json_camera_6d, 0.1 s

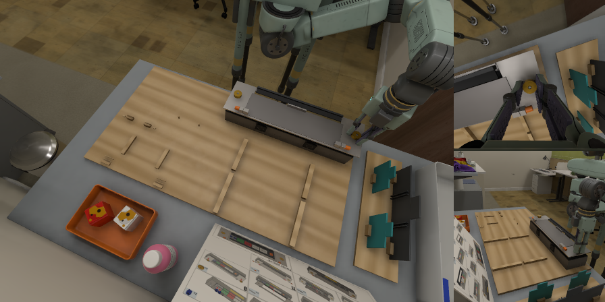R 376 -50 608, -3 42 91, 75 60 -26, 24. Base. Camera 624, 4 -42 -90
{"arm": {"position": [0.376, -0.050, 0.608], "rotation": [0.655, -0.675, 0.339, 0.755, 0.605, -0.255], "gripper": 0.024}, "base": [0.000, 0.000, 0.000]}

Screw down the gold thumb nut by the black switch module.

{"arm": {"position": [0.376, -0.050, 0.608], "rotation": [0.681, -0.653, 0.330, 0.731, 0.628, -0.267], "gripper": 0.021}, "base": [0.000, 0.000, 0.000]}
